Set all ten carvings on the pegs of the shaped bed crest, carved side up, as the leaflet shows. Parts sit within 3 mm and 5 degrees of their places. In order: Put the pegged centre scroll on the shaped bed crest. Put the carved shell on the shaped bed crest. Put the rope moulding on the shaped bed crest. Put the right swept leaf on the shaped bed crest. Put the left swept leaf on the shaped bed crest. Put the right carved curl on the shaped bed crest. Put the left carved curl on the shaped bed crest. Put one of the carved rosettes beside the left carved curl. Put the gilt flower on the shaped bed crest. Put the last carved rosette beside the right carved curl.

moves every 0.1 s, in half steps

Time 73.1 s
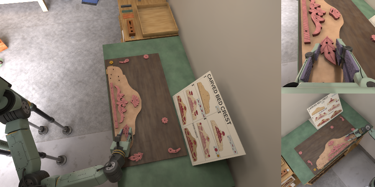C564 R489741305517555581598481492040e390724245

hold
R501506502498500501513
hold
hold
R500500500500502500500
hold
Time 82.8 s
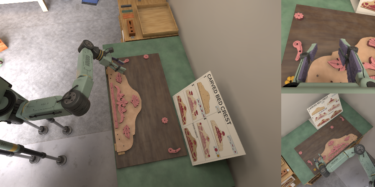C564 R481732411577563500515481403057e437680323

R513498546500434496500
R510500545498434497500
R511502547498432497500
R511502547501434497500
R511502547501434497500
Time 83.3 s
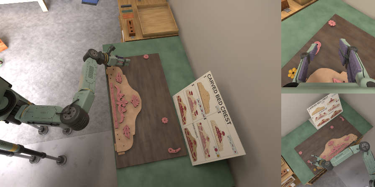C564 R483732424566561544567478429057e436684308

R511506547500438496500e499520470
R510510545502444496500e501516486
R508514537503456498500
R507516524503468498500
R504516514502478499500
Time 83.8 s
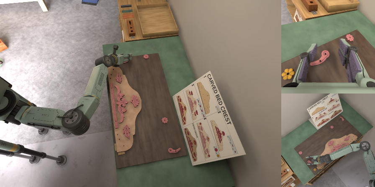C564 R486736433544559567590476462057e437689305

hold
hold
R500500500
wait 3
R500502500
hold
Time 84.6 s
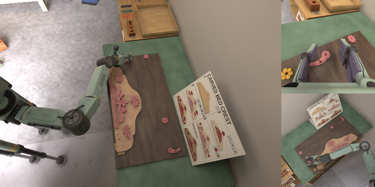C564 R486736434542559569590476464057e437690305

hold
hold
R502512499497500499480
R502522499
R502526499
R500526500
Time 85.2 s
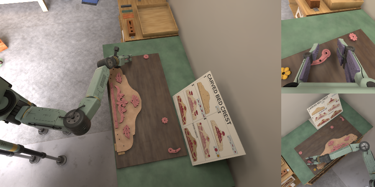C564 R486740433543560568590476465043e438692305

R500522500
R500516500
R500512500
R500512500
hold
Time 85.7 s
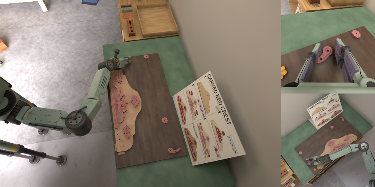C564 R486745433543560568590476465037e438695305

hold
hold
hold
R500500500500500500464
hold
hold
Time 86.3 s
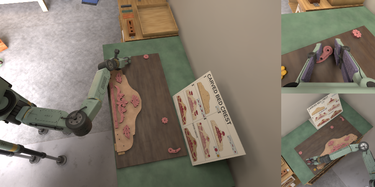C564 R486745433543560568590476465029e438695305

hold
hold
hold
hold
hold
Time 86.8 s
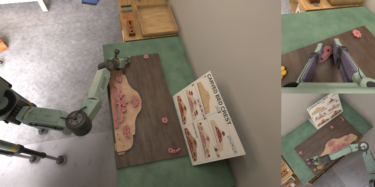C564 R486745433543560568590476465026e438695305

R500496500
R500470496
R500442484500504500500e487456487
R497440451500514500500
R496454419498524501500
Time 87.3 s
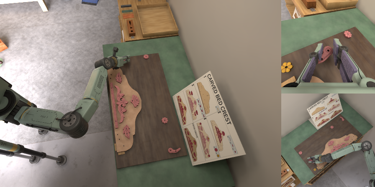C564 R486734426547560565588476458026e436688301

R498472397500532500500
R496490391500536500500
R496500391500540500500e467488440
R497502388500544500500e466484446
R496502386498548501500e469484455
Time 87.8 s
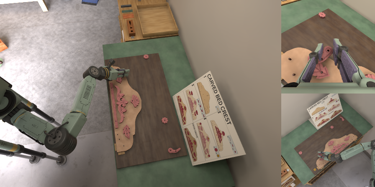C564 R485732396567559544567476430026e427684283

R497502388498548501500e472488461
R496502386500550500500e473488465
R495502385500552500500e474486471
R495502385500554500500e482504473
R494502387498554501500e490522476
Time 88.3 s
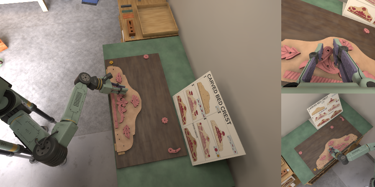C564 R483732366580560509528476407026e419682273

R494502387498552501500e487512478
R495502385500552500500e480498477
R493502386500552500500e479492480
R494502387498550501500e479492480
R493502386498548501500e475492477
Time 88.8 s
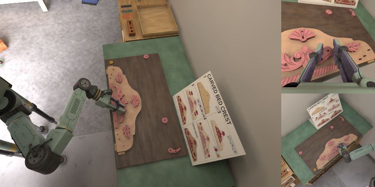C564 R482732335575560473484476404026e414683266

R492502388500544500500
R492502388500542500500
R491502387498538501500
R493506393498532501500
R495510401500528500500
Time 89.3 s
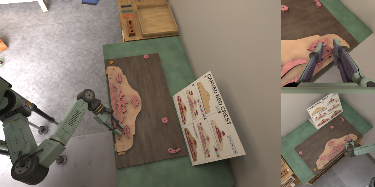C564 R480733305561560449452476415026e404683257

R495522433500518500500e474494483
R496528470e488492495
R499520491e497498499
hold
R500500500
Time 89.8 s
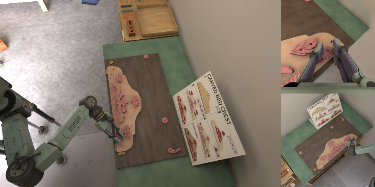C564 R479738298559560446448476418026e400682255

hold
hold
hold
R500500500500502500500
R502500499
R502504499
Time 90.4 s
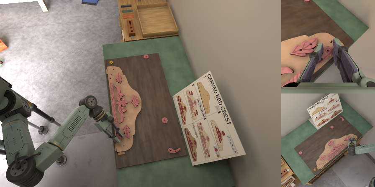C564 R479738298558560445447476418026e401682255

R500508500
R500510500
R500512500
R500512500
R500512500
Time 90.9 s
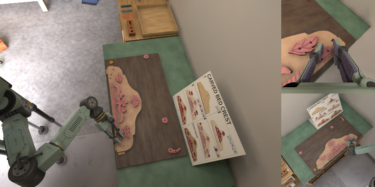C564 R479741298558560445447476418026e401684255

hold
hold
R500506500
R500508500
R500510500
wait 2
R500510500501500502510
hold
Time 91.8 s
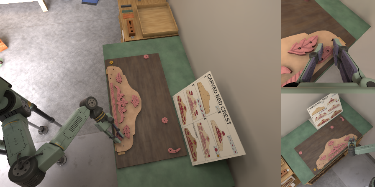C564 R479741298559559445447477418028e402684255

hold
hold
R500500500
R500486500
R500466500
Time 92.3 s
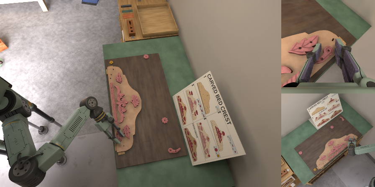C564 R479740299558560445447477418036e401684255

R499446498
R499446498
R502456499
R502474499
R500490500
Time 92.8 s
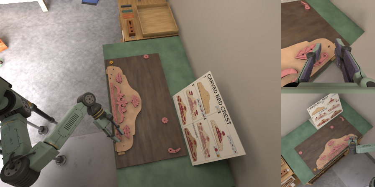C564 R479728298558560445447477418036e398678255

hold
hold
hold
B504499500
B515496500
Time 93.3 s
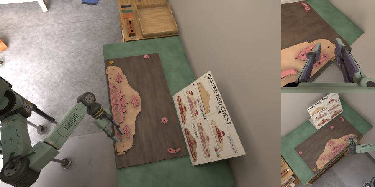C564 R480728298558560445447477418036e399678255

B529491500
B542487501
B551484501
B553483500
B551484500
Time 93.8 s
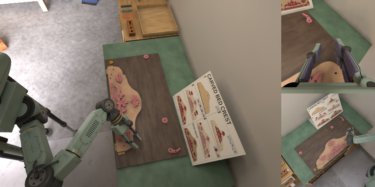C564 R505728289558560445447477418036e421678247

B542487501
B531491501
B516495500
hold
hold
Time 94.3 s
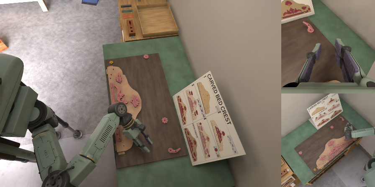C564 R516728286558560445447477418036e436678242

R498498501
hold
hold
hold
R523502496500498500503
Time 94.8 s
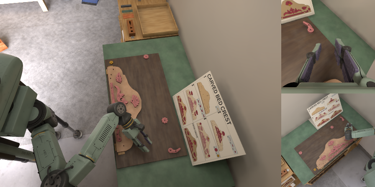C564 R516728286559560445448477418036e435678242

R545504494501492502500
R544506495505478504500
R531504498507464508500
R525502499509450511500
R525502499510442513500
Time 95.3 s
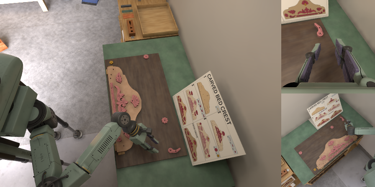C564 R526730285567567468476478405039e429682237

R523502500508438514500
R522502501506436515500
R520502502505436516500
R519500501503436517500
R518500499500436516500
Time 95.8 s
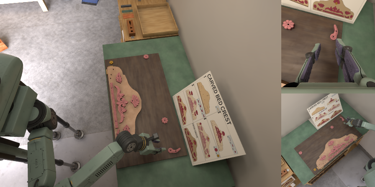C564 R532730285562578509535483408039e419690230

R518502499497436515500
R518504499494434517500
R517504502491436517500
R514502501489436513500
R515502498487434513500
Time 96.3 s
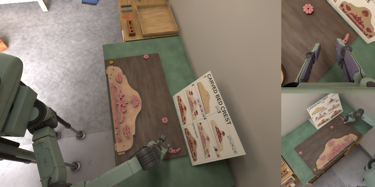C564 R536731285535587534584487447039e430697234

R515504498484434512500
R516504500483432510500
R517504497482430508500
R519506496481432507500
R519504496479432503500
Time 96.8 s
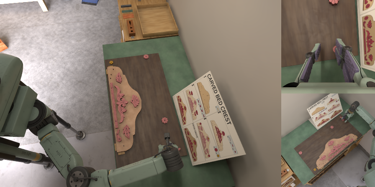C564 R541732284505594533599492510039e450696248

R519504496478432499500
R520506495477430497500
R522508494476428495500
R522508494479428492500
R524508493480428489500
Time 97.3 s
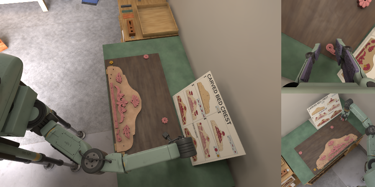C564 R547734283494599513570495571039e462692264

R524512493483434487500
R521514497486442488500
R514516496489454490500
R508514498493466492500
R503508498497482495500
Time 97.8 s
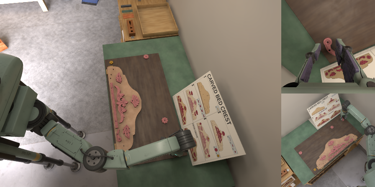C564 R551738282500600501533499595039e463692266

hold
hold
hold
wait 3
R502514499
R503530498498500501500
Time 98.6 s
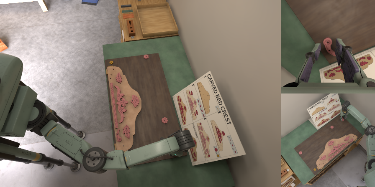C564 R551740282500600501532499595039e463693265

R503534498
R502528499
R500522500
R500516500
hold
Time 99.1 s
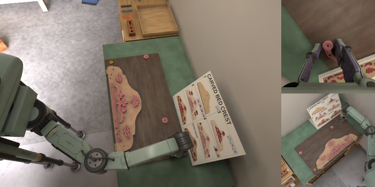C564 R551746282500600500532500595039e463696265

R500502500
hold
hold
R500500500500500500461
hold
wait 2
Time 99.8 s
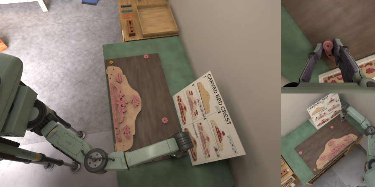C564 R551746282500600500532500595027e463696264

hold
hold
hold
hold
R499484503
